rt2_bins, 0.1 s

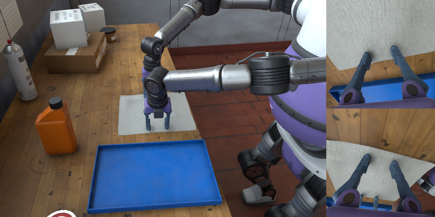R 612 -210 18, 1 6 -100, -100 4 0, 50. L 621 -7 19, -1 -17 -99, -100 5 0, 50. Camera 709 722 645, -12 -79 -60, -99 15 0

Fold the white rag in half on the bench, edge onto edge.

0 128 128 128 128 128 128 145 128 128 128 128 128 128 143
